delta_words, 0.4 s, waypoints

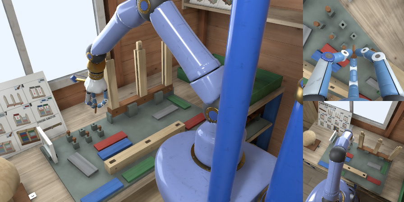R -259 577 920, -18 97 15, 57 -2 82, 9, tips 0 -11 146, 11 6 146, -12 7 146. Base. Camera 1519, -2 53 85, 100 3 0

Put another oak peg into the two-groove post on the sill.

R right 83 up 32 away 22 tipaway 12 ccw 5 tipleft 10 close 9t500511494i485491490m516492491 B500500500
